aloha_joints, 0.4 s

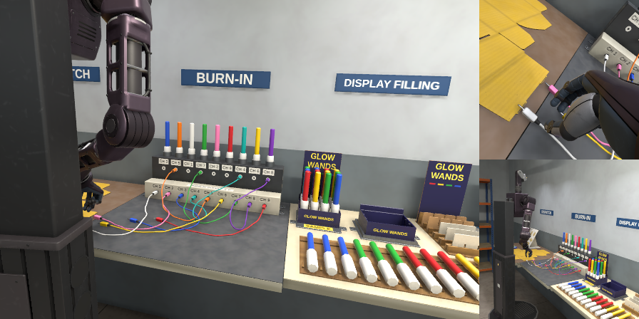R joints -15 9 -59 86 -41 -55 90, 203 54 66, -6 20 -98, 98 -15 -9, 20, tips 12 23 104, 20 55 105, 6 55 105, -8 34 55, -18 33 50. Torso joints 911. Base. Camera -577 -445 421, 98 1 -20, 2 -100 5
[-0.256, 0.166, -1.022, 1.506, -0.722, -0.953, 1.571, 0.24, 0.012, 0.023, 0.104, 0.020, 0.055, 0.105, 0.006, 0.055, 0.105, -0.008, 0.034, 0.055, -0.018, 0.033, 0.050, 0.911, 0.000, 0.000, 0.000]

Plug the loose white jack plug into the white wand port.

[-0.248, 0.152, -1.017, 1.446, -0.741, -0.916, 1.603, 0.24, 0.012, 0.023, 0.104, 0.020, 0.056, 0.105, 0.006, 0.055, 0.105, -0.008, 0.034, 0.055, -0.018, 0.033, 0.050, 0.911, 0.000, 0.000, 0.000]
